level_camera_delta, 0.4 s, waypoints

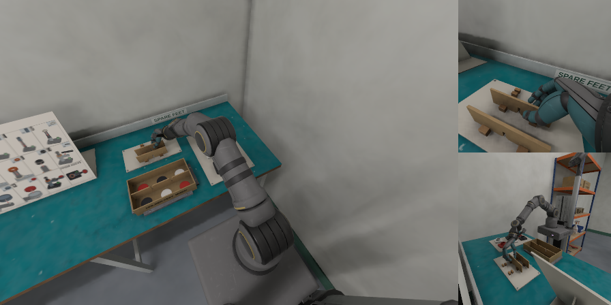R -359 642 549, -52 81 -27, -46 0 89, 16, tips 13 25 104, 18 54 106, 3 54 105. Base. Camera 1484, 0 79 61, 100 0 0

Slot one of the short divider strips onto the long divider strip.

R499501500500500500485t500507500i500490500m500491500 B500500500
